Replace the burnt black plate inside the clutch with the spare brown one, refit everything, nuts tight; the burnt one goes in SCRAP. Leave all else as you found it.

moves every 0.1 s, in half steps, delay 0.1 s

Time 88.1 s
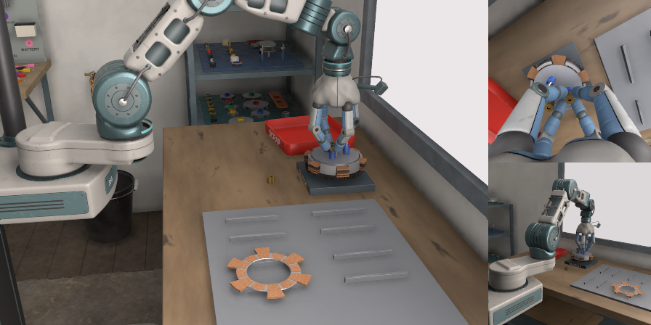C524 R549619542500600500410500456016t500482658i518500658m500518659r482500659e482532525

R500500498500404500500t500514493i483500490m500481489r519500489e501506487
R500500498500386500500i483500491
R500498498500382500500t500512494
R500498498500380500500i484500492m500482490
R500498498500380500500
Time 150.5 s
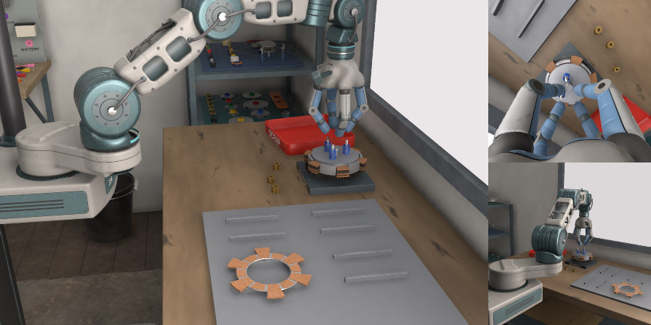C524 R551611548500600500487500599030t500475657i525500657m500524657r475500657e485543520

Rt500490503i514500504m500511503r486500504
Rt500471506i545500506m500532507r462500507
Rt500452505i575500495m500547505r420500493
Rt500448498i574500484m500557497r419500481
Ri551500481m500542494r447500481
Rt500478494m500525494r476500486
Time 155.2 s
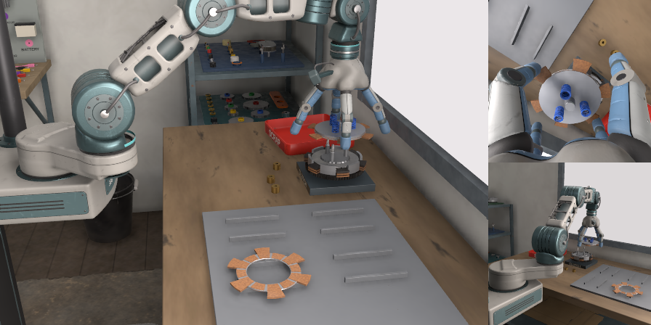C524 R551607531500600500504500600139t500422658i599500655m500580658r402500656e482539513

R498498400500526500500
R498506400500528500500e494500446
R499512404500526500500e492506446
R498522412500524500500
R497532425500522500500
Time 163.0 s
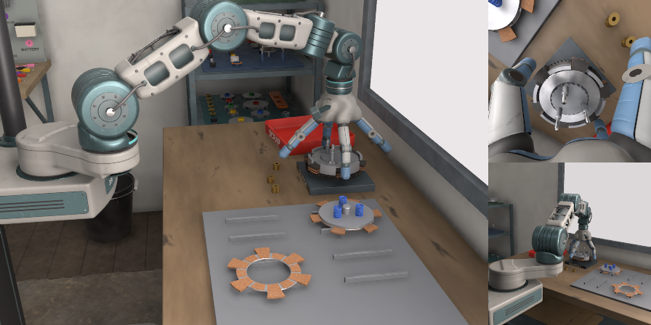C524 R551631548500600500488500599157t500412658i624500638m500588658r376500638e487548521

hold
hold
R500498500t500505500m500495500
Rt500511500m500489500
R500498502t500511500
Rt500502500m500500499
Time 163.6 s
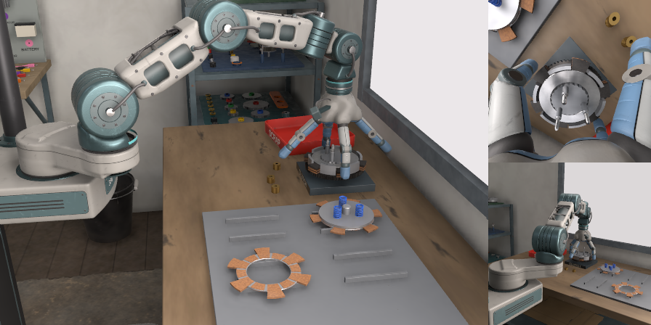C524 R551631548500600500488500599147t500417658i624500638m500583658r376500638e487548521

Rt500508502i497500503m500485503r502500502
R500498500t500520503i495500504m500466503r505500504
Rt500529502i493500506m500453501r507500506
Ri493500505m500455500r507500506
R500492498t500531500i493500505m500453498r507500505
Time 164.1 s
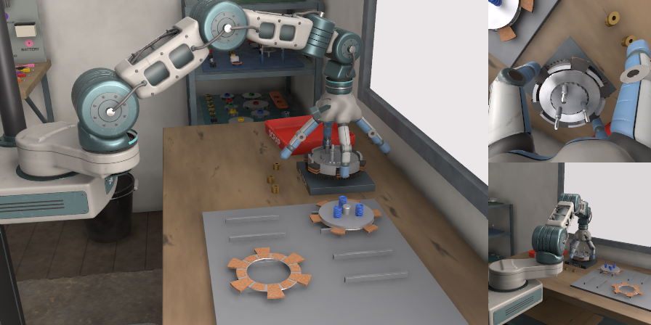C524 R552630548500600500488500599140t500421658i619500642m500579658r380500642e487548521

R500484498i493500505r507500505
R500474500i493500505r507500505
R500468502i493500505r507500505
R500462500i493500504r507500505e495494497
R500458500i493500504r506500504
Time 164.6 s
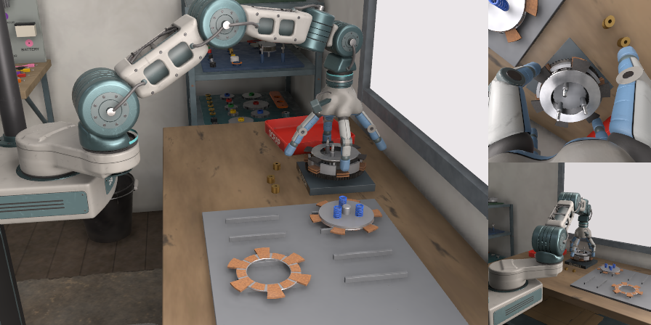C524 R552626548500600500488500599139t500422658i609500649m500580658r390500649e486546521

R500458500i492500504r503500502
R500458500r500500499
R498460500i494500503r499500499
R498462498r501500500
R492468492500506500500r505500502
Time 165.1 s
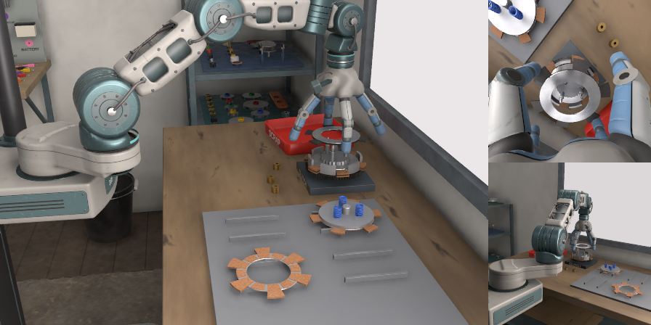C524 R551615548500600500488500599139t500422658i600500654m500580658r395500652e485543520

R484472477500512500500
R467476454500520500500r505500503
R451482437500530500500m500453498r504500502
R437488420500538502500
R428492410500544502500
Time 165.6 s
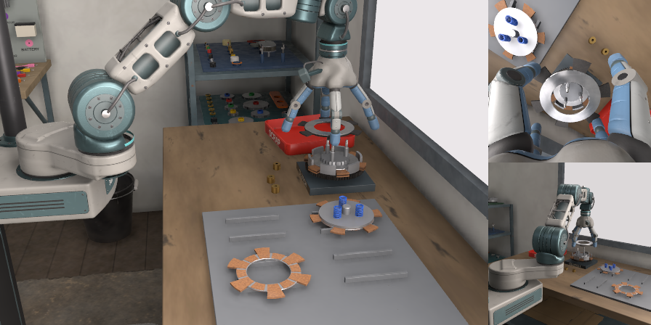C524 R545608539501600500503500600139t500422658i597500656m500580658r401500655e477536513

R425500404500546502500
R423508405500546502500e427468433
R425518404500546502500e428476434
R425530404498546502500
R425544404498544502500
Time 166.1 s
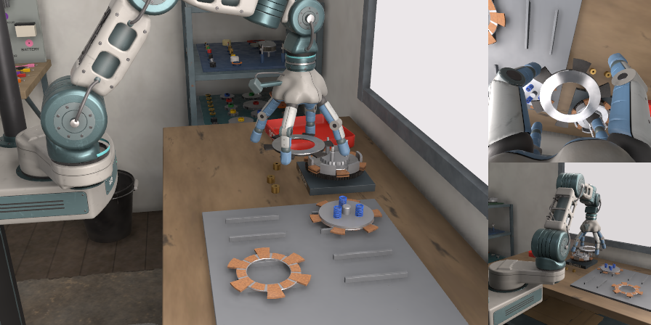C524 R525610514500600500543500590139t500422658i597500656m500580658r403500656e458526495

R428556408500544500500
R433560415500540500500
R442560427500536502500
R460554450500524502500
R476544468500514500500
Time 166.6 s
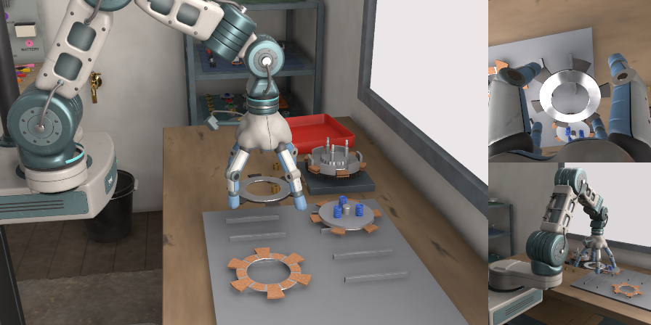C524 R507624491500600500574500567139t500422658i597500656m500580658r403500656e445523484

R488524484500506500500
hold
hold
R500498502498500500500
hold
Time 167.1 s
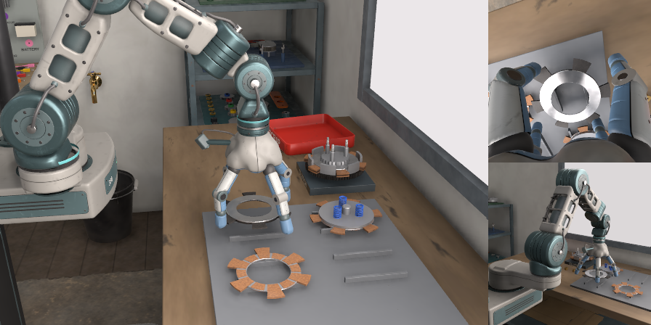C524 R503630487500600500579500562139t500422658i597500656m500580658r403500656e445523482

hold
hold
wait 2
R500508500
R502518498502500500500
R502524498
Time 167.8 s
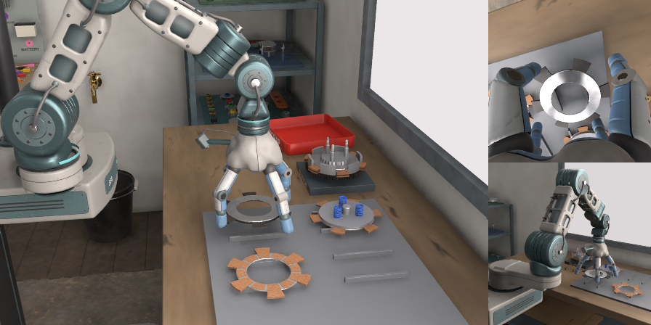C524 R503631487500600500579501562139t500422658i597500656m500580658r403500656e445524482

R500522498
R500522500
R500522500
R500516500
R500510500
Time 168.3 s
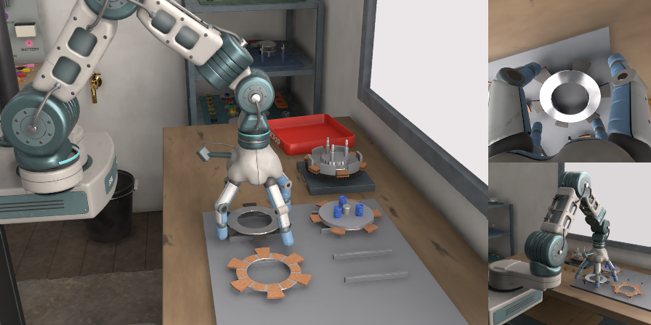C524 R504637487500600500579500562139t500422658i597500656m500580658r403500656e449526482

R500504500
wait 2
Rt500522502m500464501
R500500500t500507501m500488502
Rt500499500m500501500
Rt500497500m500503500
Rt500495500m500505500
Rt500490500i512500493m500508500r487500493
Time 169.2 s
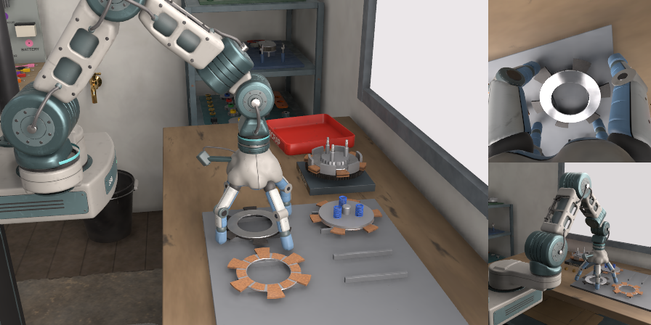C524 R504639487500600500579500562145t500419657i597500656m500583658r403500656e449526482

Rt500493500i515500492m500506500r485500492
Ri519500488m500502500r485500491
Ri515500489r486500490
R500494500i511500491r488500491
R500488500i507500495r490500492
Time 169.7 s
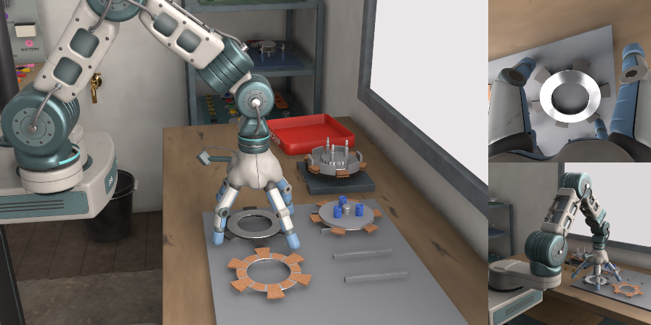C524 R504639487500600500579500562158t500411657i618500643m500589658r384500645e449526482

R500478500i503500498
R500472500i503500498
R500472500
R500480500r499500499
R500490500
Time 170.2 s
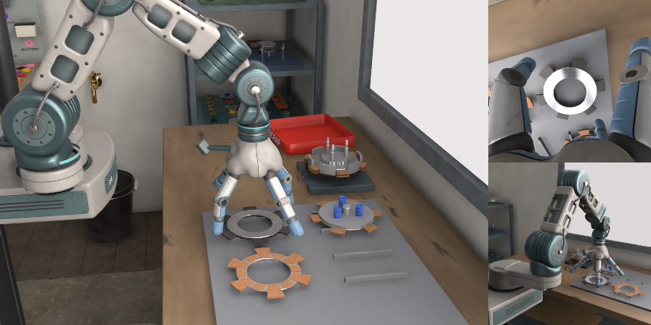C524 R504633487500600500579500562158t500411657i624500638m500588658r377500639e446524482

R500496500
hold
hold
R498500500500504500500t500506500m500495499
R498500500500506500500t500512500m500489499
R496500501500512500500t500512500m500489500
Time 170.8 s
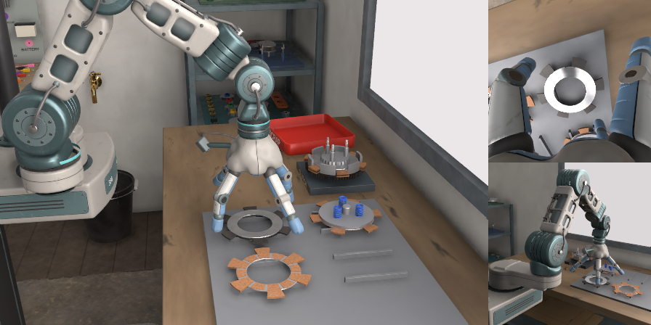C524 R503632487500600500579500561156t500413658i624500638m500587658r376500638e446524482

R495500503500516500500t500512500m500489500
R493500504500522500500t500512500m500488500
R491500504500524500500t500512500m500489500
R491500504500526500500t500511500m500489500
R491500504500526500500t500512500m500489500e492500500
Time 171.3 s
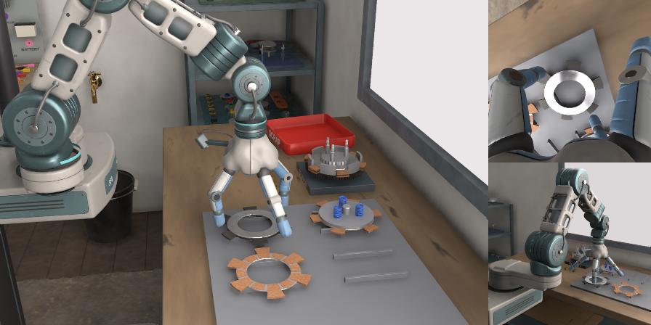C524 R502632487500600500588500547117t500433658i624500638m500570658r376500638e445523482

R491500504500524500500t500512500m500489500e489504498
R491500504500524500500t500512500m500489500
R493500504500526500500t500512496m500488500
R493500504500526500500t500512486m500488499
R490500502500524500500t500511481m500488490
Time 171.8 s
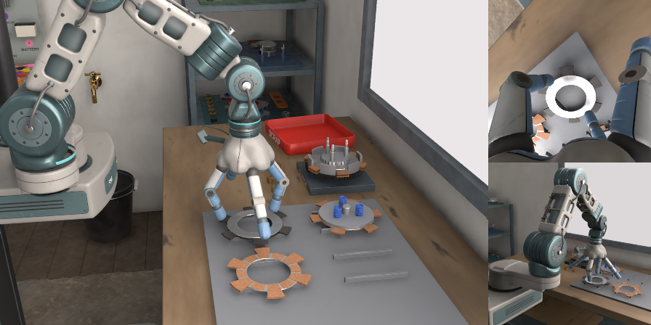C524 R500632488500600500597500525083t500452657i624500638m500554658r376500638e443523482

R490500502500524500500t500512475m500488480
R491500504500526500500t500511483m500487472
R491500504500526500500t500510490m500488478
R491500504500524500500t500507497m500489487
R493500504500524500500t500501499m500501501
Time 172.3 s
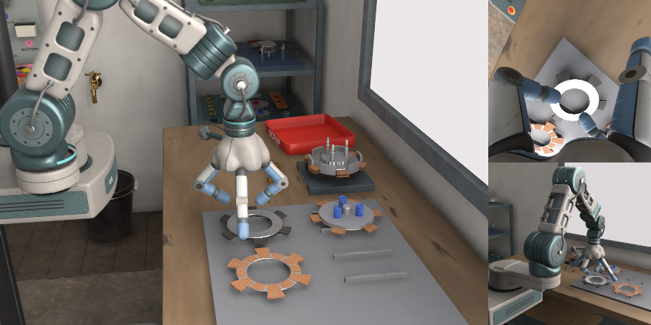C524 R497632489500600500600500501044t500471628i624500638m500534632r376500638e441522483

R493500504500526502500t500505497i498500501m500496495r501500501
R491500504500526502500t500502500i499500500m500495499r500500499
R491500504500524500500t500504498i498500502m500491493r501500501
R491500504500524500500t500506495i496500504m500487490r505500504
R493500504500522500500t500501500i501500500m500498499r500500501
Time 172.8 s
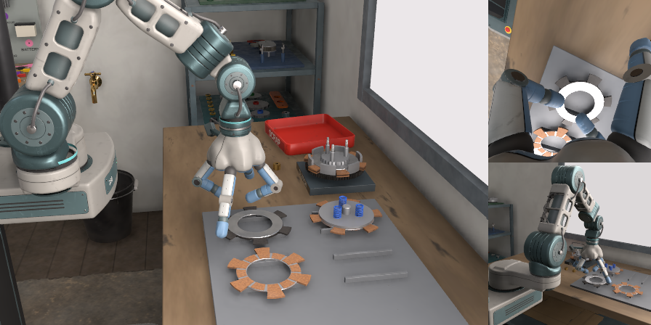C524 R495632490500600500597500478030t500476627i623500639m500525627r377500639e440521483

R495500503502520500500t500498502i502500498m500503504r498500499
R495500503500514500500
R496500501500508500500
hold
Rt500499500
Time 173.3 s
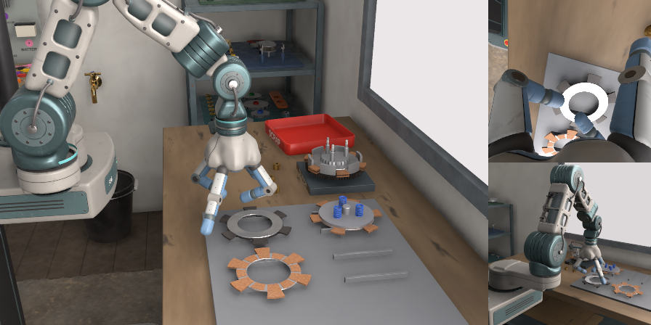C524 R493632491500600500593500463029t500476627i624500639m500524627r376500638e439520483

hold
hold
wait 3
R500512500
R500524500
R500532500
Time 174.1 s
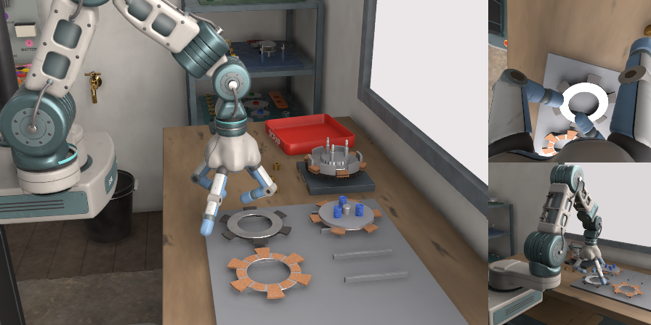C524 R493633491500600500593500463030t500475627i624500638m500525627r376500638e439521483

R500534500
R500534500
R500532500
R500524500
R500514500
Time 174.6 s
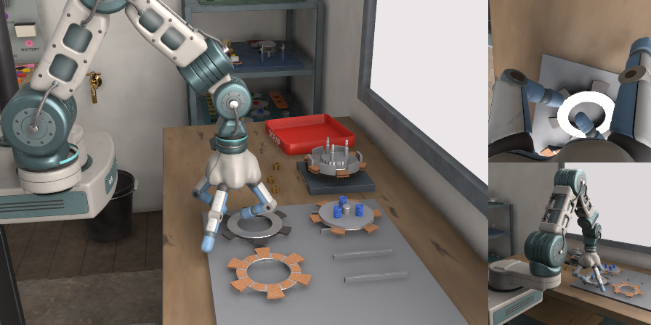C524 R493642491500600500593500463030t500475627i624500638m500525627r376500638e445524484

R500506500
hold
hold
Rt500504501m500495500
hold
Rt500504501m500495500
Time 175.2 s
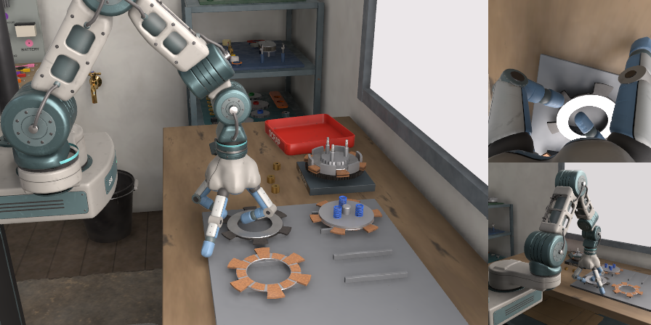C524 R493644491500600500593500463028t500476627i624500638m500524627r376500638e446524484

Rt500504501m500495500
Rt500505501m500495500
Rt500505500m500495500
Rt500505500m500495500
Rt500505500m500498500
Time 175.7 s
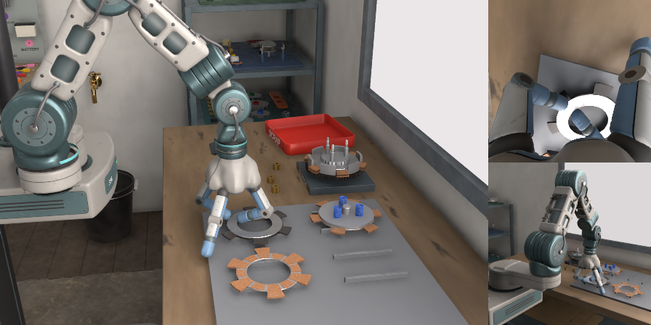C524 R493644491500600500593500463012t500485627i624500638m500516627r376500638e446524484

Rt500501499m500499498r501500500
Rt500501497i496500503m500497496r504500503
Ri493500506m500496496r507500506
Rm500497498r507500505
Ri493500505r507500505
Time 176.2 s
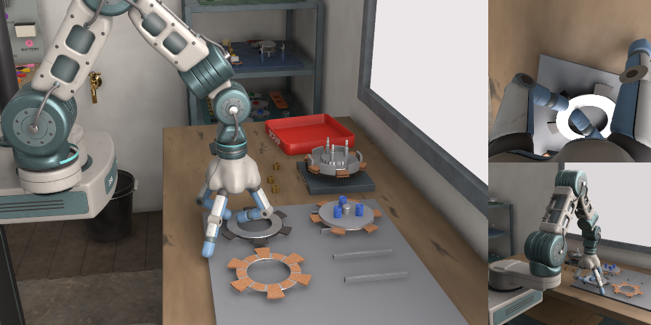C524 R493644491500600500593500463011t500485627i621500641m500515627r379500641e446524484

Rt500502499i493500505r507500505
Ri493500505r507500505
Ri504500497r496500497
Ri504500497r496500497
hold
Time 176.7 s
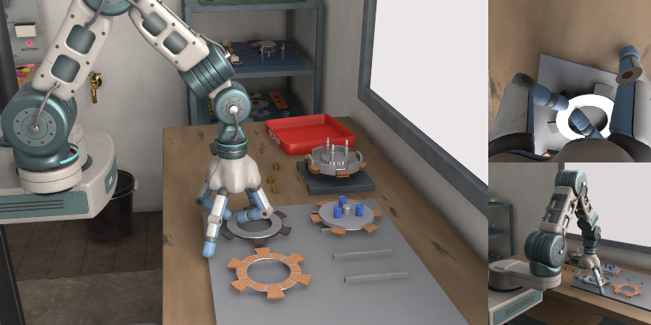C524 R493644491500600500593500463011t500485627i612500647m500515627r382500642e446524484

Ri503500498r497500497
Ri503500498
Rr498500498
Rr497500498
hold
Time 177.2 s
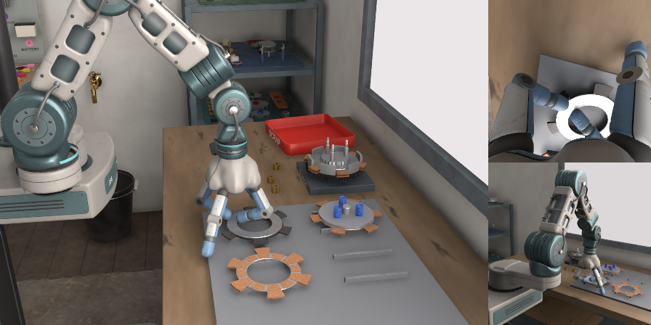C524 R493644491500600500593500463011t500485627i619500643m500515627r377500638e446524484

hold
hold
R500498500
R500492500
R500486500
R502482500
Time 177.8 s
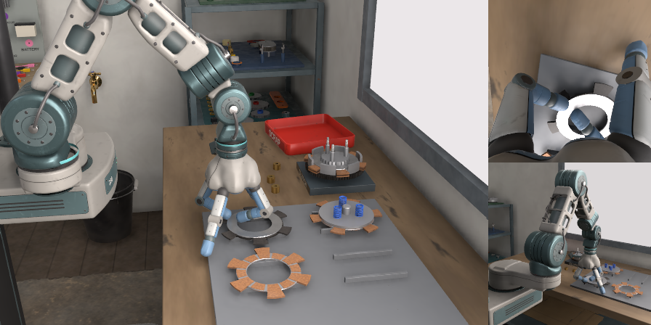C524 R493643491500600500593500463011t500485627i619500643m500516627r374500637e445524484

R502480500
R500480500
R500476500
R500472500
R500470500
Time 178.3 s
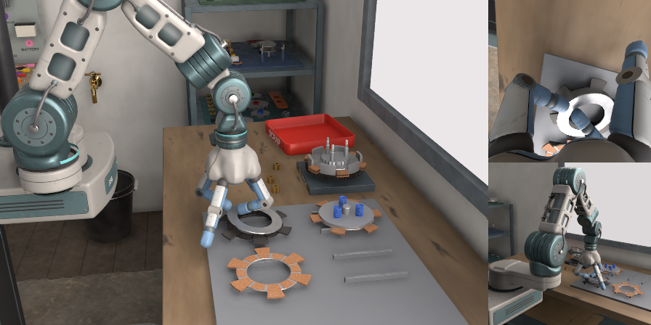C524 R493638491500600500593500463011t500486626i619500643m500516629r374500637e442522484

R500470498
R502474491500494500500
R503482479500486500500
R507488457500474500500
R508490437500462500500
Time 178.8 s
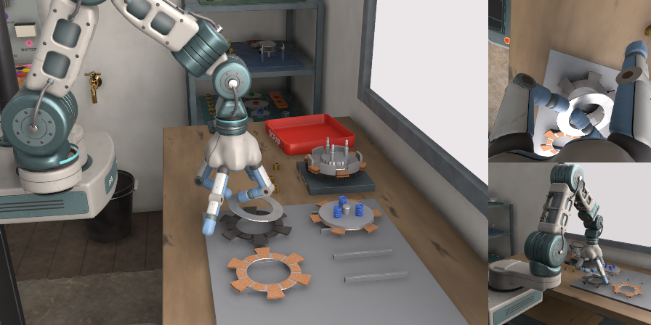C524 R494631489500600500595500467011t500486626i619500643m500516629r374500637e438520482

R510494420500450500500e497512468
R512498409498444500500
R513500405498442498500
R514502407500442498500
R513502405500442500500
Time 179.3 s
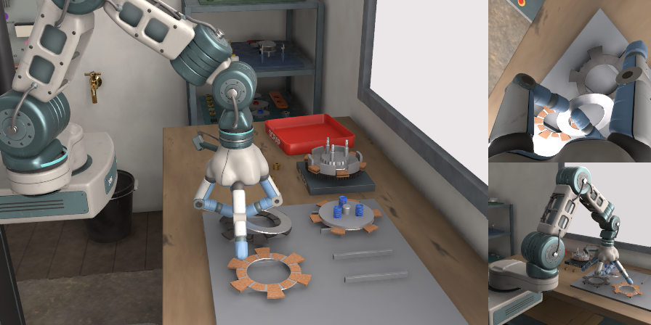C524 R496630468500600500599500512011t500486626i619500643m500516629r374500637e438522474

R511502405498442500500
R511502415498446498500
R510502428500456498500
R507502449500468498500
R505502470498480500500
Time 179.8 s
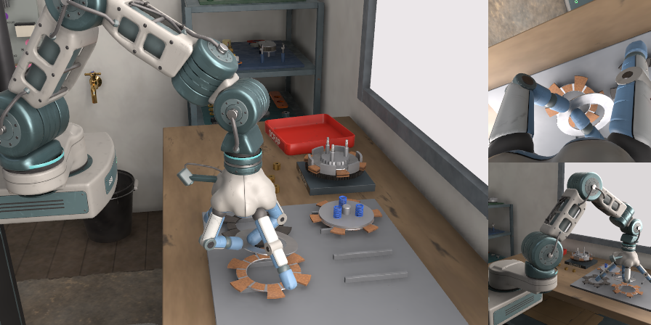C524 R499630444500600501582500558011t500486626i619500643m500516629r374500637e442527464

R503500487
hold
R500500500500500498500
hold
hold
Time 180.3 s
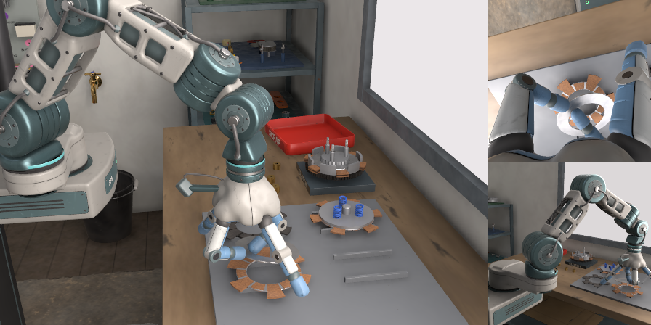C524 R500631440500600500576500565011t500486626i619500643m500516629r374500637e443528462

hold
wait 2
R500508500
R500520500
R502526498
R502528498
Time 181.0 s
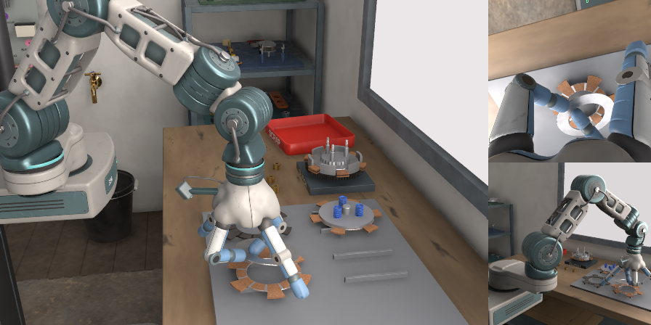C524 R500633440500600500576500565011t500486626i619500643m500516629r374500637e443529462

R502530500e509518494
R500530500
R500526498
R502522500
R500516502
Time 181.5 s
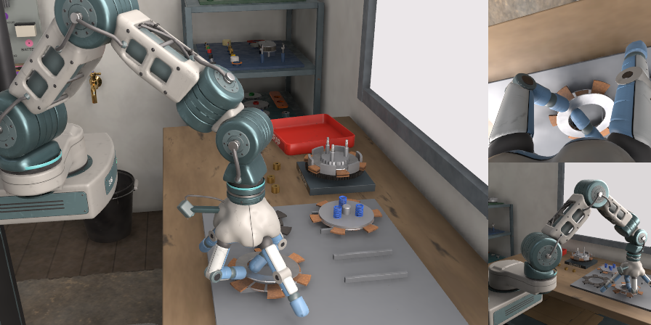C524 R500640440500600500576500565011t500486626i619500643m500516628r374500637e446533461

R500510500
R500504500
hold
hold
Rt500501499i501500499m500498498r499500499
Rm500499500
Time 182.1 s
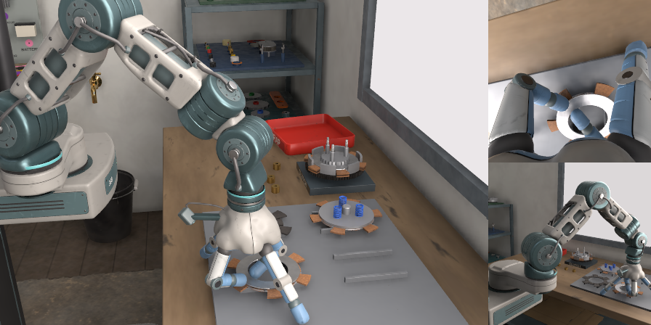C524 R500643440500600500576500565011t500485627i619500642m500516627r374500636e447534460

Rt500499500i500500501m500501500r501500500
Rt500496500m500504500r500500501
Rt500494500m500506500
Rt500492500i502500498m500508500
Rt500494500i504500497r501500501
Ri504500496
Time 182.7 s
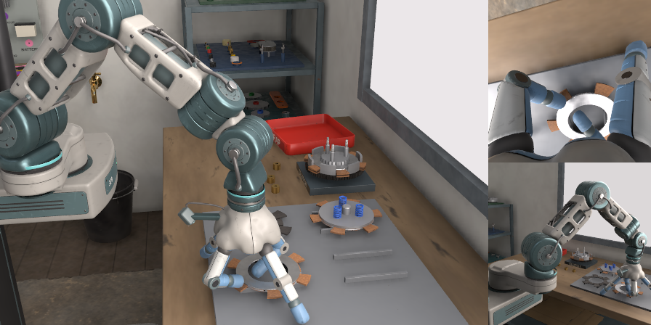C524 R500643440500600500576500565025t500478627i620500642m500522628r374500637e447534460

hold
Ri502500498r501500501
hold
R500496500
R500488500
R500476500
R500464500
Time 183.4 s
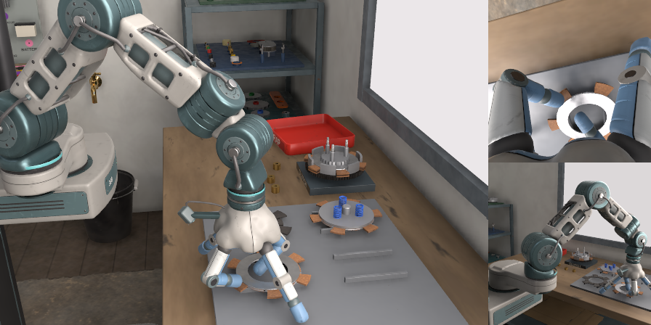C524 R500642440500600500576500565030t500476627i624500639m500525628r376500638e447533460

R500456500
R502454502
R508464506
R515478513500502502500
R530490524500504502500
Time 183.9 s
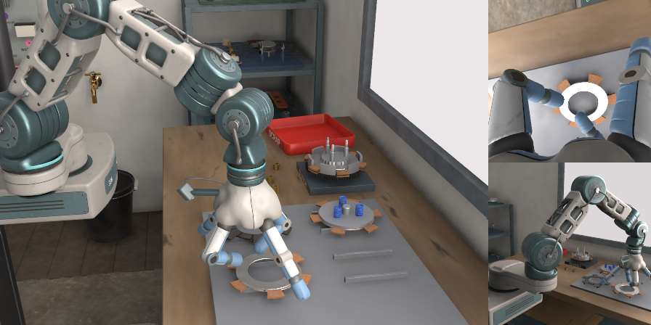C524 R501632440500600500576500565030t500476627i624500638m500525628r376500638e443529462

R538500532500506500500
R533506529
R521506520500502500500
R510504510500502500500
hold
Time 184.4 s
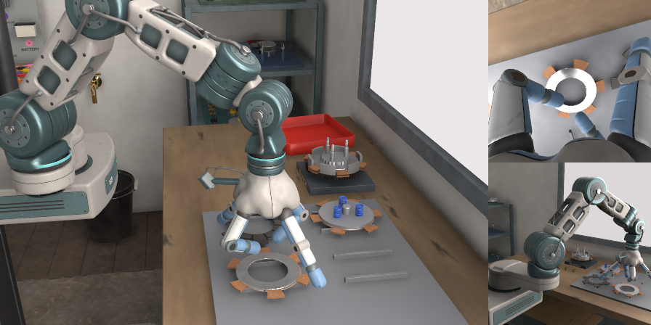C524 R509631447500600500578500562030t500476627i624500638m500525628r376500638e449530465

hold
hold
Rt500488506m500512507
Rt500482522m500523529
Rt500471528m500534529
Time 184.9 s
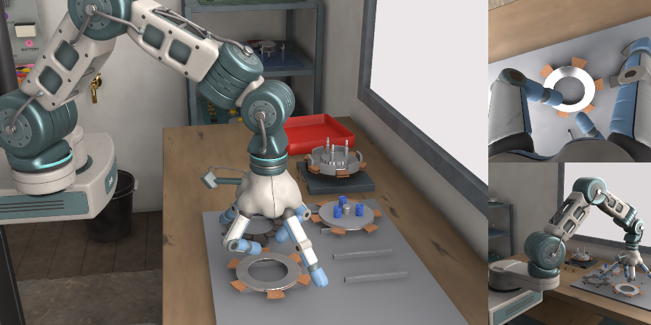C524 R509631447500600500579500562041t500470631i624500638m500530632r376500638e449530465

Rt500462521m500536519
Rt500461509m500539506
Rt500466503m500537501
hold
Rt500487499
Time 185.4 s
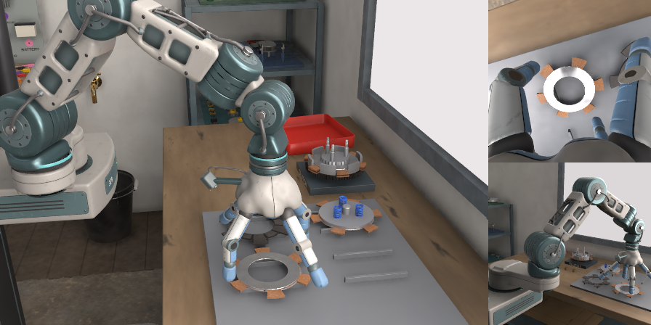C524 R509631447500600500579500562152t500415658i624500638m500585658r376500638e449530465

hold
hold
R500512500t500503501m500496502
R500522500t500513504i498500502m500481506r502500502
R502528500t500505502i500500499m500493503r501500500
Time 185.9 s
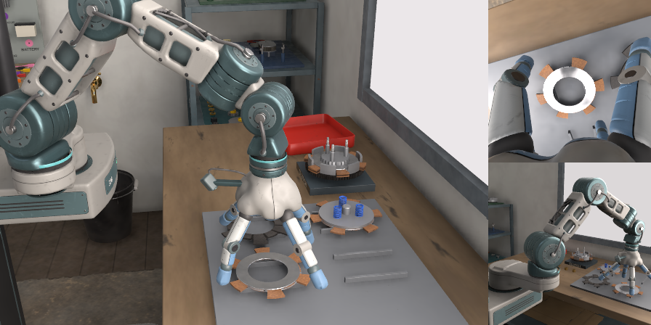C524 R509633447500600500579500562160t500408658i624500639m500591658r376500638e450531465

R500528500t500513503i498500502m500479504r502500502
R500522500t500498499i501500499m500503499r499500499
R500516500t500509502i498500501m500486503r502500502
Rt500521503i495500504m500468503r505500504
R500504500t500526503i493500506m500460501r507500506
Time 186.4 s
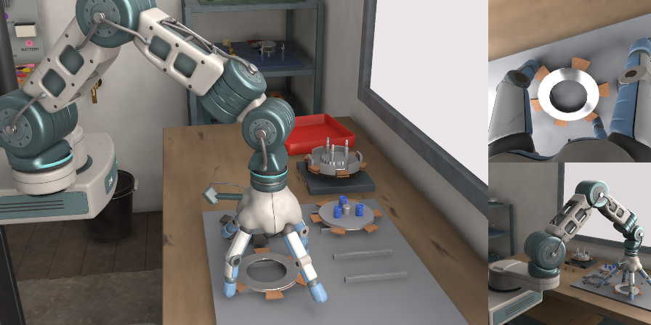C524 R509639447500600500579500562143t500417660i622500640m500579662r378500640e452533465

Rt500525502i493500505m500460500r507500505
Ri493500505m500459500r507500505
Ri493500505m500460500r507500505
R498502500i493500505r507500505
R498504500i493500505r507500505
